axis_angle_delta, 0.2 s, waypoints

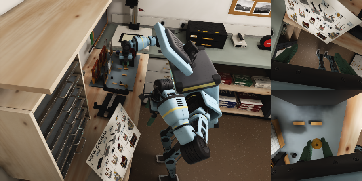R 433 -515 87, 0 0 -100, -100 -5 0, 27. L 317 289 353, 26 0 -97, 0 -100 0, 110. Base. Camera 440 989 1175, -5 -73 -68, -100 4 3

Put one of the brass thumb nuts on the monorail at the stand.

right position: 0.8 3.0 1.6; rotation: 0.00 0.01 1.00 17.1; gripper: 2.0
left position: 0.0 0.0 0.0
base: 0.0 0.0 0.0
